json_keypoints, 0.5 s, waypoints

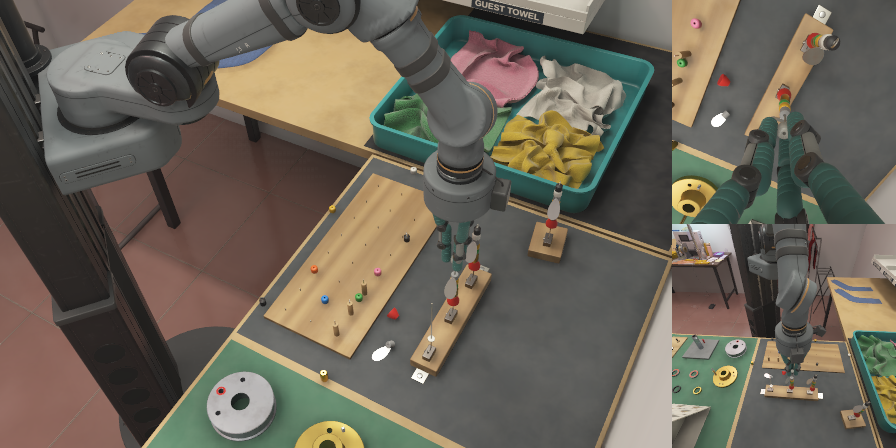R 515 -341 984, 0 0 -100, 93 36 0, 12. Base. Camera 185 -996 1908, 14 64 -75, 95 -31 -9
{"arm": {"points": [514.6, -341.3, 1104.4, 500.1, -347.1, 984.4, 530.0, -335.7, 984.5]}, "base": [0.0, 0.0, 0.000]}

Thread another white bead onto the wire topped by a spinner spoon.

{"arm": {"points": [515.3, -340.1, 1097.2, 503.1, -345.1, 977.2, 528.1, -335.6, 977.2]}, "base": [0.1, 0.0, 0.000]}
